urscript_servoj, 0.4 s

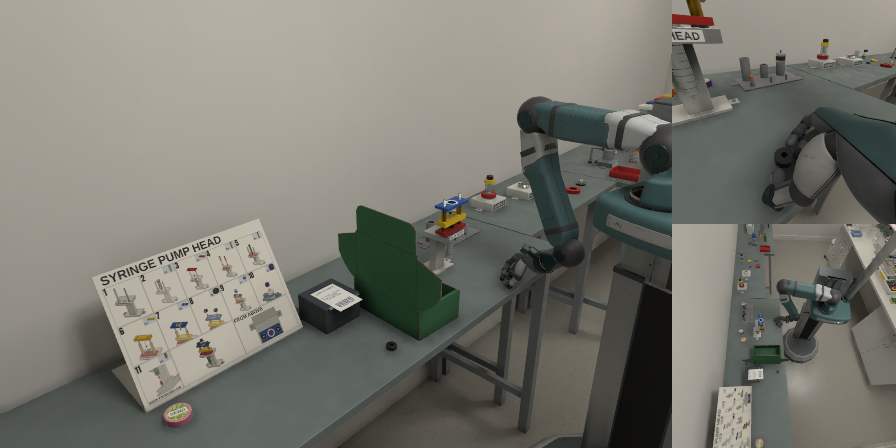R joints 91 81 129 -81 53, 89 -374 0, 47 -40 -79, -65 -76 0, 23, tips 16 20 106, 17 73 108, 6 44 74. Torso joints 778. Base. Camera 1136 545 763, -44 -81 -39, -87 50 -4
servoj([1.5901, 1.4070, 2.2564, -1.4146, 0.9188])
rq_move(193)
set_thumb([0.016, 0.020, 0.106])
set_index([0.017, 0.073, 0.108])
set_middle([0.006, 0.044, 0.074])
set_torso([0.778])
set_base([0.000, 0.000, 0.0000])

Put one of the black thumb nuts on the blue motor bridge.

servoj([1.5896, 1.4064, 2.2576, -1.4149, 0.9192])
rq_move(214)
set_thumb([0.017, 0.026, 0.106])
set_index([0.018, 0.067, 0.108])
set_middle([0.006, 0.043, 0.074])
set_base([0.000, 0.000, 0.0002])
